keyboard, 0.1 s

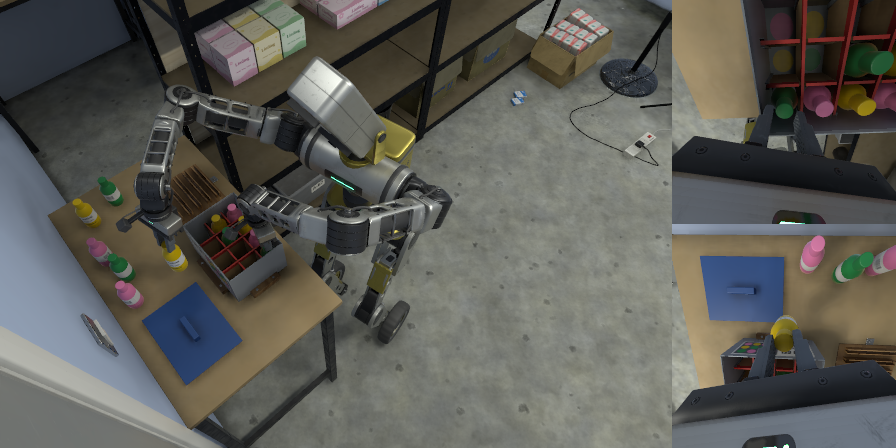R -460 1060 599, -12 98 -17, -83 0 56, 25. L -218 1149 655, 0 100 1, -44 0 90, 30. Base. Camera 1295, -1 85 53, 100 2 0

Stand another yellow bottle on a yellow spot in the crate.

R> d19 r13 w2 x4 L> d10 r15 s3 z11
